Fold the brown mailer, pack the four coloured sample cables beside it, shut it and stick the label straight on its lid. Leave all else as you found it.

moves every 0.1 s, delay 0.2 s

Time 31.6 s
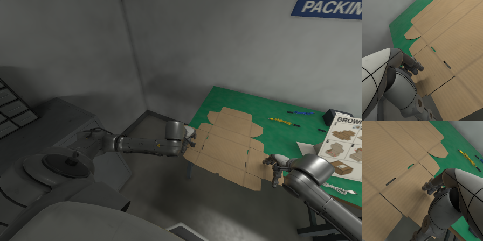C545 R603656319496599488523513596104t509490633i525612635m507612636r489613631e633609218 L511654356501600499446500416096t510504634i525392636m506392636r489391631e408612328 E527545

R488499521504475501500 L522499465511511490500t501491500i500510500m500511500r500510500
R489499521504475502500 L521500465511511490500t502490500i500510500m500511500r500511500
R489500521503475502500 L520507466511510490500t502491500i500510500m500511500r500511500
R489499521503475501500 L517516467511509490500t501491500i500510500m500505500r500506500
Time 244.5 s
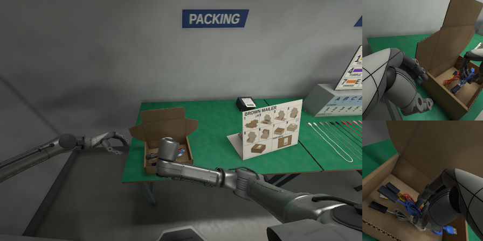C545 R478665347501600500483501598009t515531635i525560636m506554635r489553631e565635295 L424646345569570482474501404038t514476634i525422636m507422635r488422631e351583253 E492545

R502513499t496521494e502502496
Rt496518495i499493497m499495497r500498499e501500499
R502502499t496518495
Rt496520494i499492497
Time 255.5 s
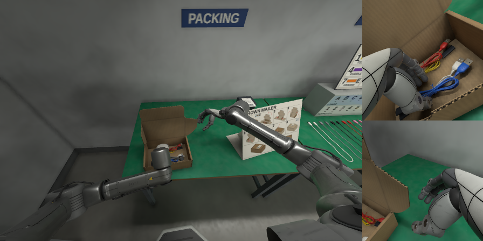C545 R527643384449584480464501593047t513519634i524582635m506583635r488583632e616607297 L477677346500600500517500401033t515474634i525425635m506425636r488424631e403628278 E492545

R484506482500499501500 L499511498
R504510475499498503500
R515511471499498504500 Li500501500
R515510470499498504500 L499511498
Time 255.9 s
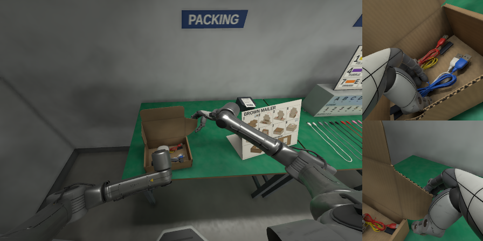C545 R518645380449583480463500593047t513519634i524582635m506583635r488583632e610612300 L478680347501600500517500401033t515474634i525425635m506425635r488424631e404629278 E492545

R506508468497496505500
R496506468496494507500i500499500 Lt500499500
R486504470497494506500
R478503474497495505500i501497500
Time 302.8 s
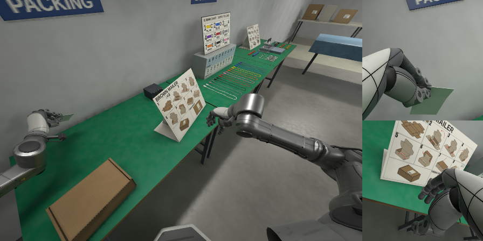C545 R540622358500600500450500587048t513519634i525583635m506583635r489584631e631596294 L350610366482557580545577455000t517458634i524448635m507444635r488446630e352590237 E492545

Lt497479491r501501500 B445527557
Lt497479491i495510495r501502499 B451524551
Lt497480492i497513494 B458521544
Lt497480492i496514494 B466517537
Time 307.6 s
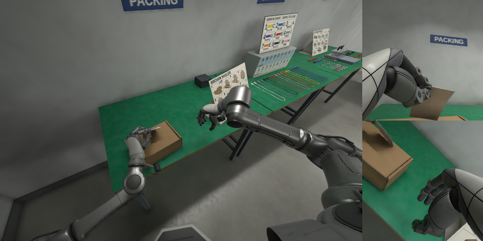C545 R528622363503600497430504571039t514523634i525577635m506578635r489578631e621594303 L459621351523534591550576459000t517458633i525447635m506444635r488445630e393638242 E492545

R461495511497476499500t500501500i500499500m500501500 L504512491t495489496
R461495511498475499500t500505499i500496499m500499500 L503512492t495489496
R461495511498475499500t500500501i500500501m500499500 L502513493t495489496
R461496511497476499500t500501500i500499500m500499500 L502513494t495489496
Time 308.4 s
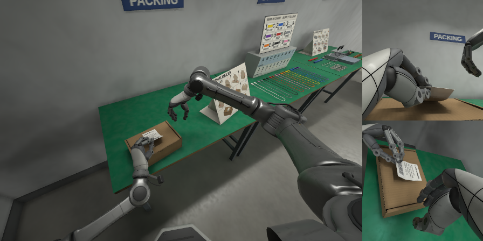C545 R495619373512599492401512506032t515527634i525574635m506575635r489576631e588584331 L462633345524534591550576459000t517458633i525447635m506444635r488445630e394639237 E492545

R454506493499483499500r501500500 Lt495489497
R456513481500490500500 Lt495489496
R461517472500496500500 Lt495489496m500504498
R465519467 Lt495489496i498508497
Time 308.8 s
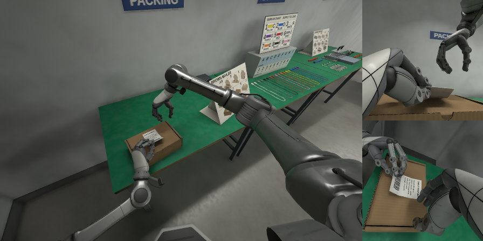C545 R476620373516598493404514476032t515526634i525575635m506575635r489575631e565579338 L462635345524534591550576459000t517458634i525447635m506444635r488445630e395639235 E492545

R476514475 Lt495489496
R490505489501500501500 Lt495489496
Lt495489496i498506498
R502499499 Lt495488496
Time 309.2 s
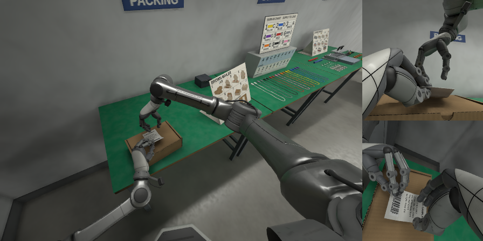C545 R463627363517598493404514474032t515526634i525575635m506575635r489576631e555585337 L462635345524534591550576459000t517458634i526447635m507444635r488445630e395639236 E492545

R501500499 Lt495489496
R502509498 Lt495489496
R503522497 Lt495489496
R503525497 Lt495488496
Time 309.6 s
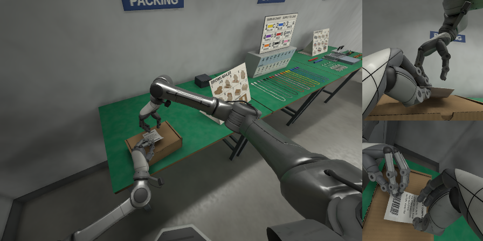C545 R463627363516599494404514474032t515526634i525575635m506575635r489576631e555585337 L462635345524534591550576459000t517458634i526447635m507444635r488445630e395639236 E492545

R502518497 Lt495488496
R501512498 Lt495489496
R500510499 Lt495489496
R501508500t500500501 Lt495488496
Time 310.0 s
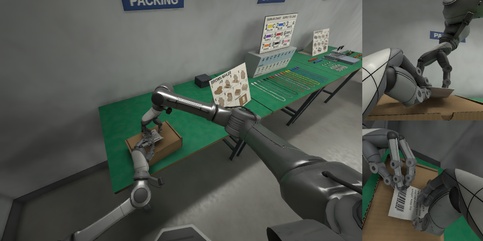C545 R463637362516599493404514474032t515526634i525575635m506575635r489576631e556590335 L462635345524534591550576459000t517458634i526447635m507444635r488445630e395639236 E492545

R502507500m500501501 Lt495488496
Ri500503502m500502502 Lt495488495
Ri500504502m500503502 Lt495487495
Ri500505502r499501501 Lt495487495
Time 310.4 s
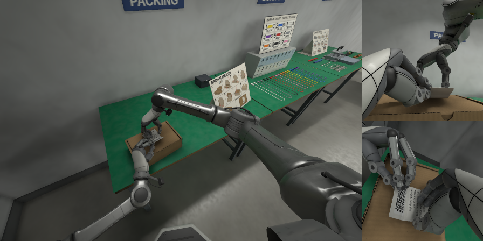C545 R463638362515599493404513474030t515526634i525572634m506573634r489575631e555591335 L462635345524534591550576459000t517459634i526448635m507444635r488445630e395639236 E492545

Ri499506502m500505503 Lt495487496
Ri499507502r499501500 Lt495488496i498505498
Rm500506503r500502500 Lt498495498i499502499m500501499
R503507500i500508501r500501500 Lt500500499i500499500m500499500
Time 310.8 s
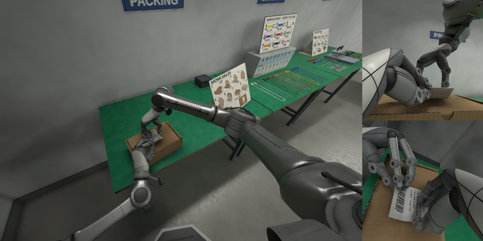C545 R463638362514599493404512474030t515526635i525572635m506573635r488575631e555591335 L462635345524534591550576459000t517459634i525448635m507445635r488445630e395639237 E492545

Ri500508501 Lt500500499r500499500
Ri500509501m500507503r500499500 Lt500499500i501497501
Lt500499500m500498500r500498500
Rm500507503 Lt500500499i501495502m500497500r500497500
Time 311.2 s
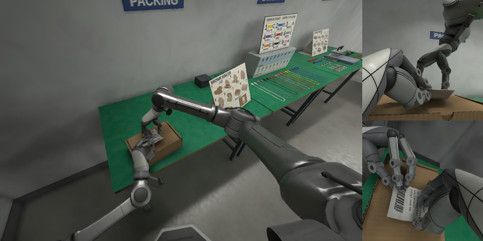C545 R463638362514599494404512474031t515526635i524573635m507573635r488576631e556591335 L462635345524534591550576459000t516462634i524450634m507444635r488444630e394639237 E492545

Ri501508501m500508503 Lt499504499i501488502m500493500r500494500
Lt499509500i501486501m500490501r500490501
L501499499t498511500i500486500m500490501r500490501
Ri501506501m499508503 Lt499509499i499491499m500494500r500493501
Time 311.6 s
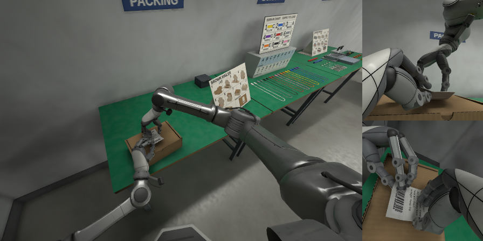C545 R463638362514599494404512474032t515526635i524575635m507573635r488575631e556591335 L462635345524534591550576459009t516466634i525442636m507439635r488439630e394639237 E492545

Ri501505501m499509503 Lt499506499
hold
Rm499509504
Ri501504501m499510504 Lt500501500
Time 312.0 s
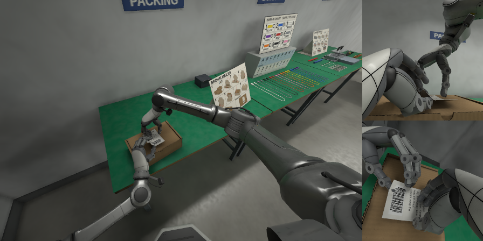C545 R463638362514599494404512474033t515526635i525576635m507574634r488575631e556591335 L462635345523534591550576459028t514475633i525431635m507431635r488431631e395639237 E492545

L501499498t500500501
Ri501503501
Lt500499501
L501499499t500499500
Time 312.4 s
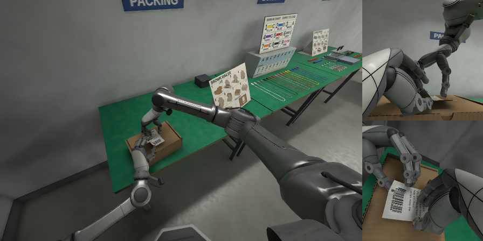C545 R463638362514599494404512474033t515526635i525577636m506574634r488575631e556591335 L462635345524534591550576459028t514475634i525430635m507431635r488431631e395639237 E492545

Ri501502501m500511505 L501499499t500498500
L501499498
Ri501502500 L501499497
Ri501502500 L502499496t500499500
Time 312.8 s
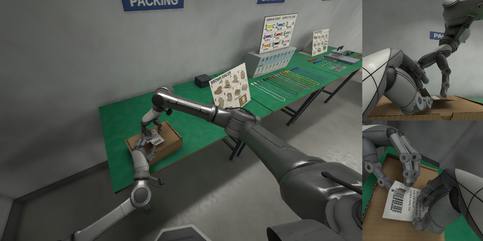C545 R463638363514599494404512474033t515526635i525576636m506574635r488575631e556591335 L462635345524534591550576459026t515473634i525430635m507431635r488431631e395639236 E492545

L502499496
Ri500501500m500513505 L502499496
L502499495
Ri500500499 L502498495
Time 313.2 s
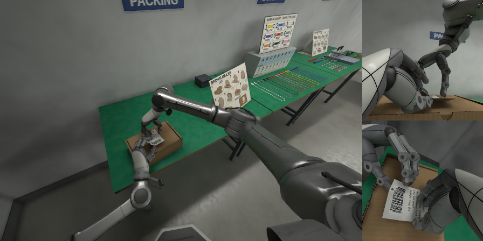C545 R463637362514599494404512474032t515526635i526577636m507573635r488575631e556591335 L462635344523534591550576459026t515472634i525430635m507431635r488431631e395639236 E492545

Rm499514505 L502498495t500499500
Ri500499500 L503498495
Ri499498500 L503498493
Rm500515504 L503498491
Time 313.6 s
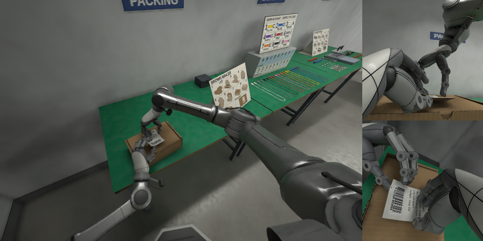C545 R463637362514599494404512474032t515526635i526577635m506573635r488575631e556591334 L462635343523534591550576459026t515472635i525430635m507431635r488431631e395639235 E492545

L504498489
Rm500515504 L505498488t500500499
Rm499515505 L505498488e499499496
L504498488e499499496
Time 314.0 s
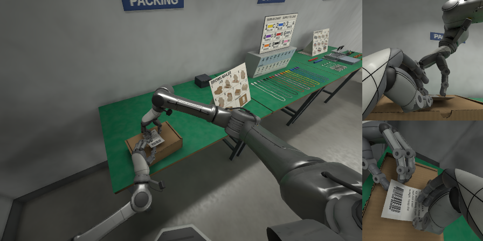C545 R463638362514599494404512474032t515526635i525575635m507575634r488575631e556591334 L463635341523534591550576459026t515472635i525430635m507431635r488431631e395640233 E492545

Rm499513505 L502499493t500499500e500500497
Lt500498500e501501500
hold
Rm500512505 Lt500498500
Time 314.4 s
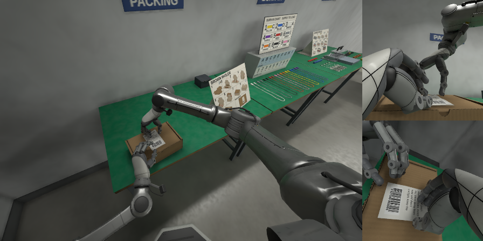C545 R463638363514599494404512474033t515526635i525575635m506576635r488575631e556591335 L464634338524534591550576459025t515472634i525430635m507431635r488431631e395640232 E492545

Lt500498500
Lt500498500
Rm500512505 L500500500
L500501501
Rm500512505
L500500500
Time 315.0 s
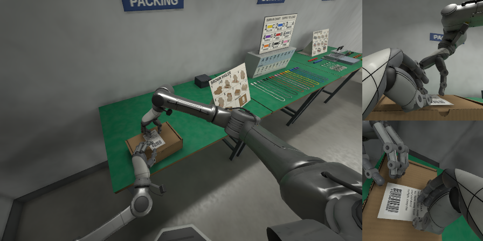C545 R463637363514599494404512474033t515526635i525575635m506576635r488575631e556591335 L464634338524534591550576459022t515469634i525430635m507431635r488431631e395640232 E492545

Rm500511505
hold
L500498498
L501495492
R503506500 L498491485
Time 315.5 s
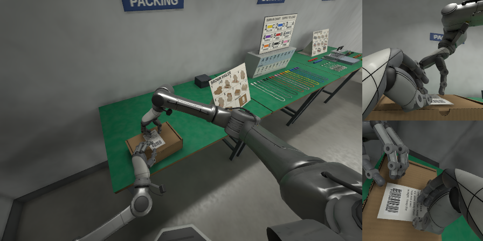C545 R463637363514599494404512474033t515526635i525575635m507575635r488575631e556591335 L464635338524534591550576459022t515468634i525430635m507431635r488431631e395640232 E492545

R503498500 L489487479
R504491497 L480483475
R508488489 L476482474e474483478
R513488480m500502500 L479484476e477483483
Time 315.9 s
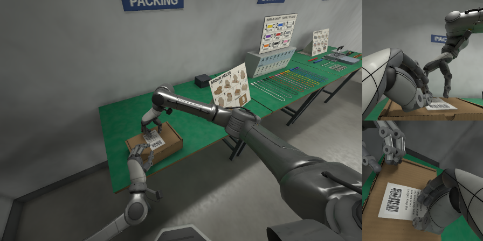C545 R463636362515599494404513474035t515526635i525575635m506580638r488575631e556591335 L461630331524534591550576458022t515468634i525430635m507431635r488431631e392638227 E492545

R518491475m500491496 L489490486
R519497475m500490496
R516503480m500492497
R512508485
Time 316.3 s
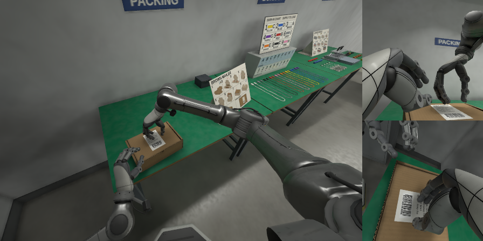C545 R469632354516599495404514475035t515526635i525575635m506580638r488575631e563591334 L454625323524534591550576458022t515468634i525430635m507431635r488431631e383632219 E492545

R506510492
R502511497
R500511499
R500509499
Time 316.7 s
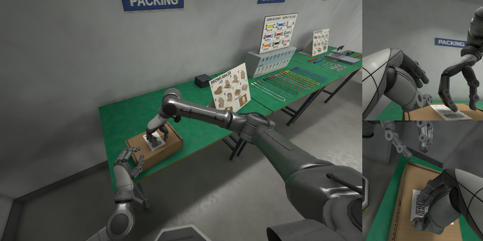C545 R473636349516599494404514474033t515526635i525575635m506575636r488575631e569594332 L454625324524534591550576459022t515468634i525430635m507431635r488431631e383632219 E492545

R501505499
L501500499
hold
Rm500502501
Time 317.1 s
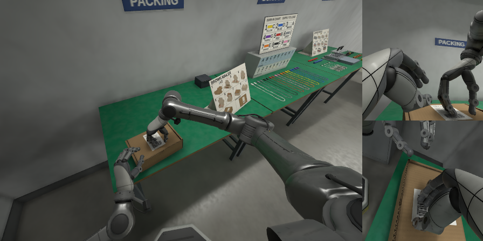C545 R472638349515599494404513474032t515526635i525575635m506573634r488575631e569596331 L454625324524534591550576459022t515468634i525430635m507431635r488431631e383632219 E492545

Rm500503502
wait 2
Rm500504502r501501500
hold
Rm500504503 L501499499
Rm500504503
Rr499500500
Rm500505503
Lt500501500i500499500m500499500r500498500
R502496500t499496500i500504501m500510503r500503500 L490492493t499504500i500496500m500495500r500495500
R503486500t499493499i500507500m500515502r500507500 L475481484t499508500i500492500m500492500r500492500
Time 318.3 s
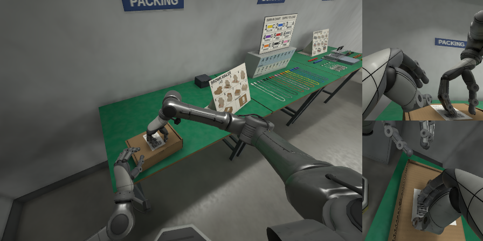C545 R472638349515599494404513474032t515526635i525575635m507574635r488576631e569596331 L454625324524534591550576459022t515468634i525430635m507431635r488430631e383633219 E492545

R510476503t498490500i500510500m500518501r500510500 L465474477t498510500i500490500m500490500r500490500
R520469507t499493500m500506499 L463473475t498511500i500489500m500489500r501489500e464462478
R531468512m500498498 L475481482t499508500i500492500m500492500r501492500e474471486
R538470515500501500500 L491491493r500495500e490488496
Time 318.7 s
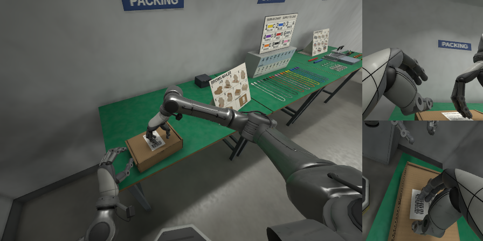C545 R475631350516599494404514474053t513518634i525583635m507590637r488584631e571593332 L443617316524534591550576458040t514477634i525421635m507421635r488420631e375624212 E492545

R541475515500507500500m500497499
R542481513501515501500 Lt500501500
R539488508502520501500 L501500499
R533494505503522501500
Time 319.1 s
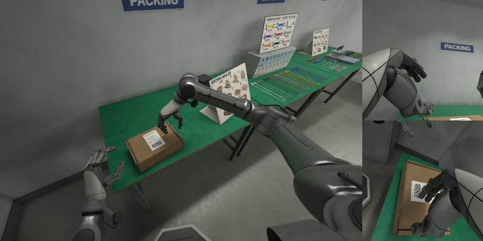C545 R491620356515599494403513481054t513516634i525585635m507586635r488586631e582586332 L438614314524534591550576458053t513483634i525415635m507415635r488414631e368617209 E492545

R529498503503523502500
R526499502503523502500
R526500502503523502500
R526500502503523502500
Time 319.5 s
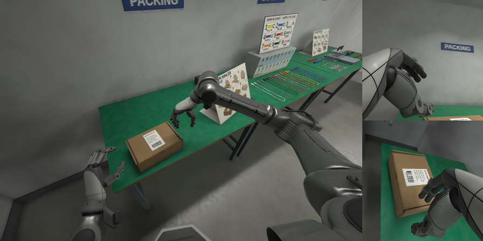C545 R504617359510599494402510515054t513516634i525585635m507586635r488586631e599586325 L438614314524534591550576459053t513484634i525415635m507415635r488414631e368617209 E492545

R525501501503523502500
R525500501503523502500
R526500501503522501500
R526501501503522501500
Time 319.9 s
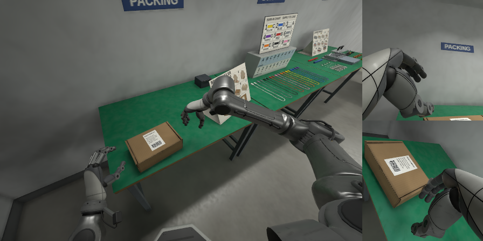C545 R515617360504600496413506548054t513516634i525585635m507586635r488586631e610589316 L438614314524534591550576459053t513484634i525415635m507415635r488414631e367617209 E492545

R526501501503523502500
R526501501503523502500
R519500501502516501500
hold
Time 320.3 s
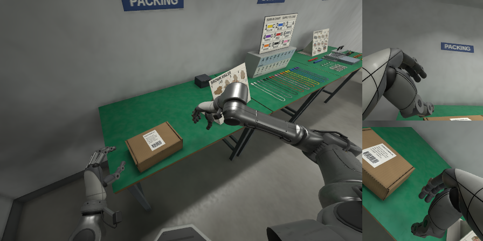C545 R526618361500600499434501575054t513516634i525585635m507586635r488586631e618593308 L438614314524534591550576459053t513484634i525415635m507415635r488414631e367617209 E492545

R500500499500501499500
hold
R500499499
hold
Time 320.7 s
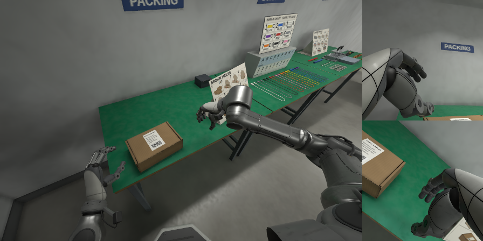C545 R529618362500600500442500581054t513516634i525585635m507586635r488586631e620594304 L438614314524534591550576459053t513484634i525415635m507415635r488414631e367617209 E492545

L500499498
hold
hold
hold
hold
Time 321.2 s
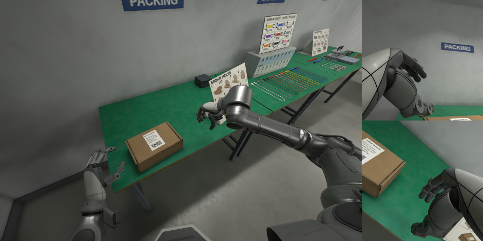C545 R529618362500600500442500581054t513516634i525585635m507586635r488586631e620594304 L438614314524534591550576459053t513484634i525415635m507415635r488414631e367617209 E492545

hold
hold
hold
hold
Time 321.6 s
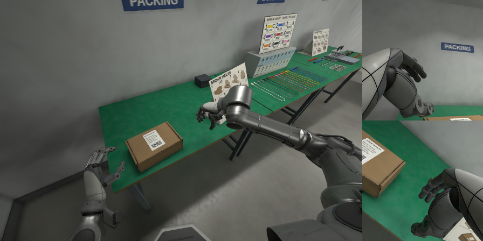C545 R529618362500600500441500581054t513516634i525585635m507586635r488586631e620594304 L438614314524534591550576459053t513484634i525415635m507415635r488414631e367617209 E492545

hold
hold
hold
hold
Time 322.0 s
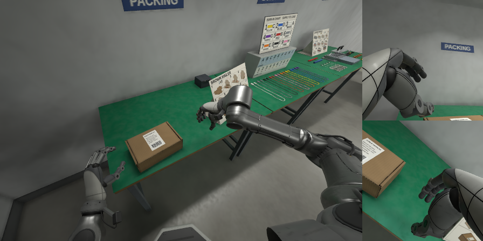C545 R529618362500600500441500581054t513516634i525585635m507586635r488586631e620594304 L438614314524534591550576459053t513484634i525415635m507415635r488414631e367617209 E492545

done
